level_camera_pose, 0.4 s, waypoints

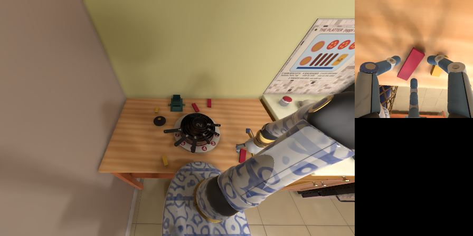R 402 678 266, 0 100 0, 91 0 -42, 65, tips 0 -41 146, 35 20 146, -35 20 147. Base. Head 0 52. Camera 707, 0 78 62, 100 0 0
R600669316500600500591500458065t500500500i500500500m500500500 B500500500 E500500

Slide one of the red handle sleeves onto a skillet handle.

R601674316501600500591500459028t500520500i484491500m517490500
